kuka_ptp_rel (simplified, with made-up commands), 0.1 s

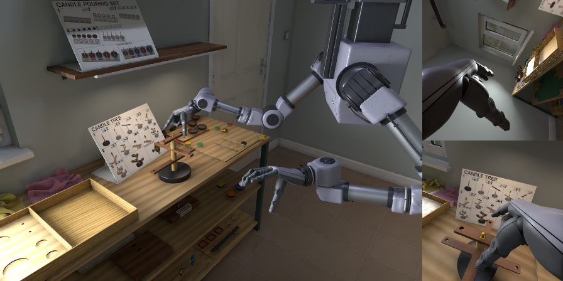R joints 37 -7 69 -7 -61 38, 718 -193 241, 21 36 -91, 89 -45 3, 72, tips 15 -12 123, 26 105 125, 5 43 77, -11 40 66, -27 38 59. L joints -51 28 135 -74 -40 68, 314 365 309, 59 53 -61, -77 13 -62, 96, tips 15 12 123, 26 -105 124, 5 -106 125, -16 -106 122, -40 -102 103. Torso joints 561. Base. Camera 341 1115 851, 14 -89 -44, -99 -16 1

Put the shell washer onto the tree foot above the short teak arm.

R: PTP_REL {A1 -0.88, A2 0.45, A3 1.82, A4 0.57, A5 -0.93, A6 -0.41}
R: GRIP(66.4)
R: SET_thumb({thumb_x -0.2, thumb_y 7.3, thumb_z 0.9})
R: SET_index({index_x 0.4, index_y -3.2, index_z 1.1})
L: PTP_REL {A1 -0.05, A2 -0.11, A3 0.01, A4 -0.08, A5 0.07, A6 0.01}
